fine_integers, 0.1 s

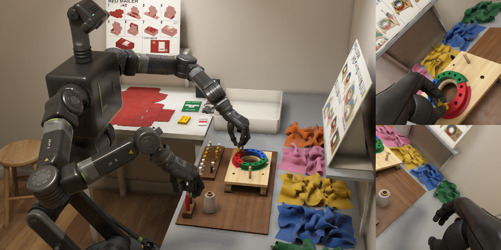R 456 -351 210, 0 0 -100, 98 18 0, 30, tips 15 24 124, 23 69 126, 6 69 125, -10 40 66, -21 39 59. L 550 120 125, 3 -3 -100, -96 27 -4, 3, tips 15 -37 124, 24 -54 125, 6 -56 125, -10 -43 56, -22 -41 51. Base. Camera 767 -1459 1039, -23 86 -46, 97 23 -5
45649,-35105,20976,20069,24146,-19,2970,1482,2446,12418,2341,6890,12563,629,6943,12542,-981,3987,6601,-2108,3877,5933,55032,12015,12519,-18968,25005,-700,266,1534,-3734,12381,2360,-5381,12547,604,-5620,12487,-1035,-4297,5572,-2193,-4138,5067,0,0,0

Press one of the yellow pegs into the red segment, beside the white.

45640,-35089,20985,20069,24148,-17,2933,1496,2435,12420,2339,6894,12561,624,6875,12540,-986,3977,6598,-2159,3880,5937,55028,11929,12113,-18963,25012,-700,0,1647,-5069,11934,2188,-4682,12292,547,-4845,12098,-1058,-4328,5552,-2153,-4135,5063,-3,-10,-1
